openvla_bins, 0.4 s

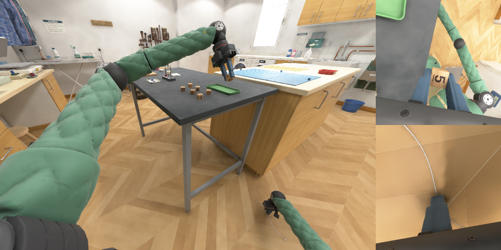R 625 683 976, 0 85 52, -99 -7 12, 0. L 191 -224 580, 29 96 2, 47 -13 -87, 24. Camera 1108, 0 -85 -52

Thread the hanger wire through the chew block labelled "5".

130 107 112 128 128 128 0 128 128 128 128 128 128 0
